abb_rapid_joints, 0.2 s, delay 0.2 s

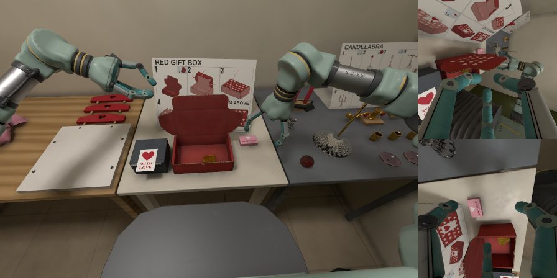R joints 91 47 -87 108 -127 108 63, 501 -228 141, 10 4 -99, -80 60 -6, 114, tips 0 -66 147, 55 32 147, -57 33 147. L joints 77 47 -58 83 -79 87 -51, 559 148 275, 4 -87 -50, 50 -41 76, 27, tips 0 22 147, 18 -11 146, -18 -11 146. Torso joints 289. Base. Camera 104 -5 561, 65 -4 -76, -6 -100 0
T_ROB_R: MoveAbsJ [91.0,47.1,-86.6,107.7,-126.8,108.1,63.0], vmax, fine, tool0;
T_ROB_R: g_MoveTo 114.1;
T_ROB_R: Set_thumb [0.0,-66.3,147.2];
T_ROB_R: Set_index [55.0,31.9,146.8];
T_ROB_R: Set_middle [-56.5,32.6,147.1];
T_ROB_L: MoveAbsJ [76.5,47.0,-58.4,83.4,-79.3,86.8,-50.7], vmax, fine, tool0;
T_ROB_L: g_MoveTo 26.7;
T_ROB_L: Set_thumb [0.0,21.5,146.6];
T_ROB_L: Set_index [18.4,-10.8,146.2];
T_ROB_L: Set_middle [-18.4,-10.7,146.1];
Set_torso [288.7];
Set_base [0.0,0.0,0.0];

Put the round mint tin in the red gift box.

T_ROB_R: MoveAbsJ [90.4,48.3,-85.6,91.5,-125.9,104.4,56.7], vmax, fine, tool0;
T_ROB_R: g_MoveTo 85.6;
T_ROB_R: Set_thumb [0.0,-55.7,147.2];
T_ROB_R: Set_index [39.0,22.3,146.7];
T_ROB_R: Set_middle [-42.1,23.6,147.0];
T_ROB_L: MoveAbsJ [76.5,46.9,-58.4,83.3,-79.3,86.8,-50.7], vmax, fine, tool0;
T_ROB_L: g_MoveTo 27.0;
T_ROB_L: Set_index [18.6,-11.0,146.3];
T_ROB_L: Set_middle [-18.6,-11.0,146.2];
Set_base [-0.1,0.1,0.0];
